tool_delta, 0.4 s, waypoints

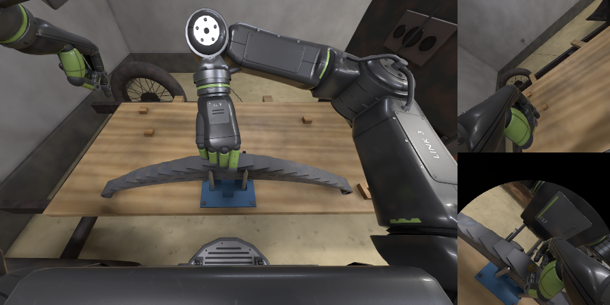R -3 281 199, 0 100 -1, 16 -1 -99, 11, tips 17 28 107, 17 65 108, 6 44 74, -10 40 66, -22 39 59. L -276 187 316, 0 100 0, 1 0 -100, 0, tips 21 -44 80, 17 -48 124, 6 -44 74, -10 -40 66, -23 -38 60. Base. Head 0 52. Camera 466, 0 79 61, 100 0 0

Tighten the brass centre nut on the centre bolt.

R501500501500500500496t500499500i501492500m500500500r500500500l501500499 L500500499500500500500t500500500i500499500m500500501r500500500l500500500 B500500500
